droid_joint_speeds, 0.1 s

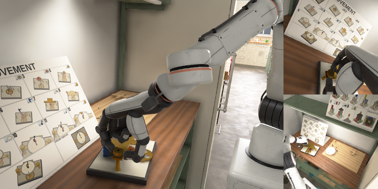R joints -63 12 105 -66 67 79, 454 458 61, 7 0 -100, 99 -16 7, 16, tips 24 40 154, 24 93 157, 9 62 103, -14 58 90, -31 56 82. Torso joints 392. Camera 186 929 390, 40 -87 -29, -90 -44 7

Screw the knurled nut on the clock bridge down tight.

[0.00, 0.00, 0.00, 0.00, 0.00, 0.00, 0.89, 0.000, 0.000, 0.000, 0.000, 0.000, 0.000, 0.000, 0.000, 0.000, 0.000, 0.000, 0.000, 0.000, 0.000, 0.000, 0.000]
